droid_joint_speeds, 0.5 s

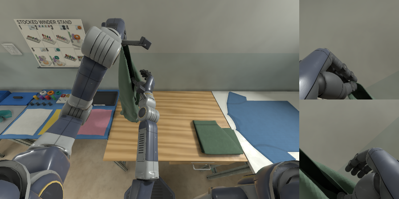R joints 87 -53 -95 99 -8 -9 32, 571 64 628, 75 66 -9, 66 -72 22, 44, tips 15 17 124, 21 77 126, 4 77 125, -12 78 121, -28 79 110. L joints 14 71 -39 107 1 -93 37, 588 111 790, 70 5 -71, -71 -5 -70, 0, tips 15 -39 125, 21 -50 126, 3 -47 126, -13 -47 121, -28 -49 110. Torso joints 768. Base. Head 0 49. Camera 112 2 966, 66 0 -75, 0 -100 0

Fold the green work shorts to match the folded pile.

[0.01, 0.00, -0.01, -0.01, 0.00, 0.00, 0.00, 0.54, 0.000, 0.000, 0.000, 0.000, 0.000, 0.000, 0.000, 0.000, 0.000, 0.000, 0.000, 0.000, 0.000, 0.000, 0.000, 0.00, 0.00, 0.00, 0.01, 0.00, -0.01, 0.00, 1.00, 0.000, 0.000, 0.000, 0.000, 0.000, 0.000, 0.000, 0.000, 0.000, 0.000, 0.000, 0.000, 0.000, 0.000, 0.000, 0.000, 0.000, 0.000, 0.000, 0.00, 0.00]
